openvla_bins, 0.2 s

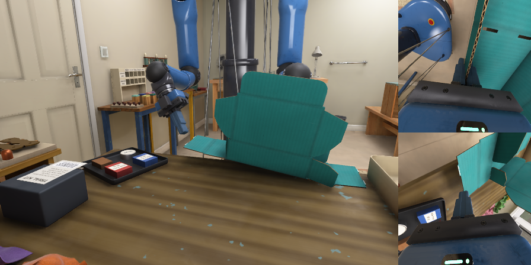R -51 -8 767, 41 88 -25, 78 -48 -41, 0. L 246 50 755, -14 94 30, -34 24 -91, 7. Base. Camera 288, -2 -97 -26

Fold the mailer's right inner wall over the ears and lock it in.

129 154 130 128 129 122 1 128 127 128 128 127 131 1 128 128 128
